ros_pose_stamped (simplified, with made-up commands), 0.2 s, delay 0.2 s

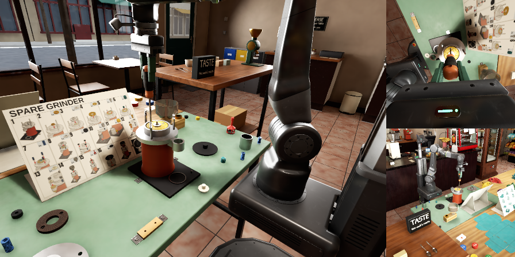R 476 182 371, 0 0 -100, 99 -15 0, 31. Base. Camera -53 606 515, 56 -71 -43, -77 -64 5
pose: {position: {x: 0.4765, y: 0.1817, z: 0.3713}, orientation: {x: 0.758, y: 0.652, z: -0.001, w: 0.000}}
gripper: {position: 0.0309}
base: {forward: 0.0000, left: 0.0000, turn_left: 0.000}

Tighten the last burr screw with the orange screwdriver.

pose: {position: {x: 0.4750, y: 0.1818, z: 0.3703}, orientation: {x: 0.407, y: 0.914, z: 0.002, w: 0.003}}
gripper: {position: 0.0216}
base: {forward: -0.0002, left: -0.0001, turn_left: 0.000}
